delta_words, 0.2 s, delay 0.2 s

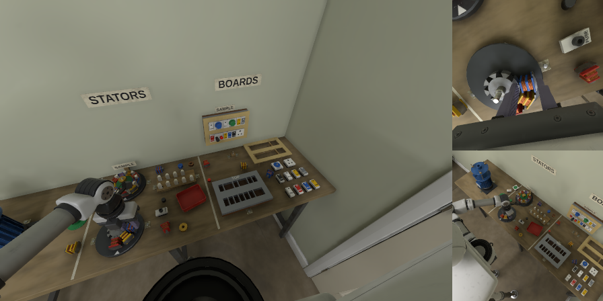R -348 591 235, 0 100 0, 99 0 15, 34. Base. Camera 641, 0 68 73, 100 0 0

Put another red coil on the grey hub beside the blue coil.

R right 4 up 27 away 6 cw 1
